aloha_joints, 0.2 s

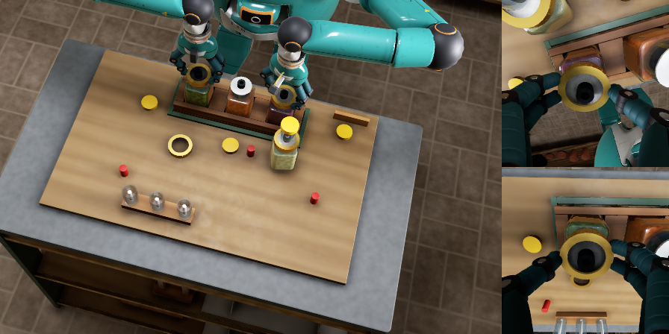R joints 127 62 -74 124 110 -89 -3, 375 -86 150, 2 0 -100, -7 100 0, 51, tips 0 -34 145, 12 34 146, -12 34 146. L joints 128 69 -78 126 -67 88 -23, 374 124 149, -1 0 -100, -31 -95 0, 51, tips 0 34 145, 12 -34 146, -12 -34 147. Torso joints 396. Base. Camera 1229 186 1479, -44 -6 -90, -25 97 6
[2.229, 1.208, -1.361, 2.207, -1.171, 1.527, -0.400, 0.40, 0.000, 0.034, 0.145, 0.012, -0.034, 0.146, -0.012, -0.034, 0.147, 2.208, 1.082, -1.300, 2.173, 1.927, -1.547, -0.054, 0.40, 0.000, -0.034, 0.145, 0.012, 0.034, 0.146, -0.012, 0.034, 0.146, 0.396, 0.000, 0.000, 0.000]

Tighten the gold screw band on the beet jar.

[2.185, 1.203, -1.309, 2.208, -1.183, 1.554, -0.886, 0.28, 0.000, 0.014, 0.140, 0.012, -0.018, 0.143, -0.012, -0.018, 0.143, 2.251, 1.087, -1.362, 2.168, 1.945, -1.515, 0.415, 0.28, 0.000, -0.014, 0.140, 0.012, 0.018, 0.143, -0.012, 0.017, 0.142, 0.396, 0.000, 0.000, 0.000]
